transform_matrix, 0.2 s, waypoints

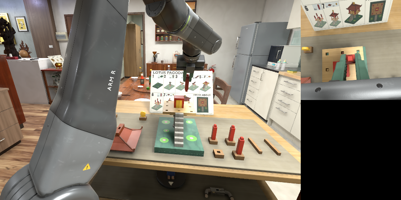R 629 -275 1147, 56 -1 -83, -2 -100 0, 15. Base. Camera -97 -183 1299, 93 11 -34, 11 -99 0
matrix: 0.829 -0.016 0.559 0.629 -0.012 -1.000 -0.012 -0.275 0.559 0.003 -0.829 1.147; gripper: 0.015
base: 0.000 0.000 0.000

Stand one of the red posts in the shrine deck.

matrix: 0.828 -0.014 0.561 0.656 -0.011 -1.000 -0.009 -0.233 0.561 0.001 -0.828 1.150; gripper: 0.000
